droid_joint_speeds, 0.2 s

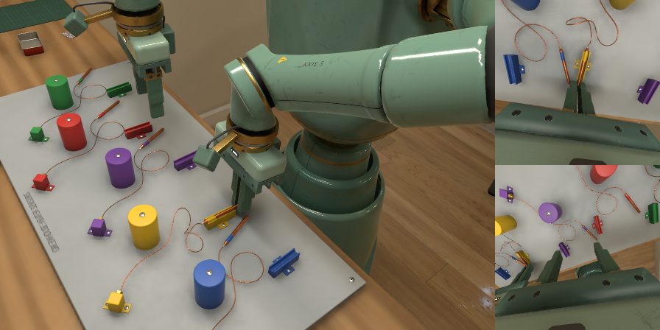R joints 103 20 -88 101 -125 112 55, 466 -41 117, -1 0 -100, -17 -99 0, 60. L joints -64 143 57 123 103 -75 -76, 424 157 25, 7 0 -100, -5 -100 -1, 5. Torso joints 246. Camera 707 499 521, -47 -55 -69, -79 60 6

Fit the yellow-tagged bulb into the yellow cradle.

[-0.02, 0.00, -0.01, -0.01, 0.00, -0.01, 0.00, 0.45, -0.09, -0.01, -0.06, 0.22, -0.61, 0.00, 0.48, 1.00, 0.006]
